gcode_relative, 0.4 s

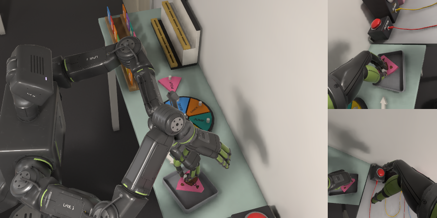R 534 -217 322, 0 0 -100, 100 0 0, 96, tips 15 -12 123, 21 106 124, 4 106 125, -13 107 122, -28 104 102. L 505 -110 72, -1 0 -100, -86 51 1, 3, tips 15 -38 124, 24 -56 125, 6 -56 125, -11 -43 56, -22 -41 51. Camera 340 -1017 1478, 6 65 -76, 100 -7 2

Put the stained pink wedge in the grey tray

T1 G91 G1 X-0.1 Y-0.4 Z0.0
T2 G91 G1 X1.5 Y0.5 Z-12.4 A0.0 B0.0 C0.0 S0.0
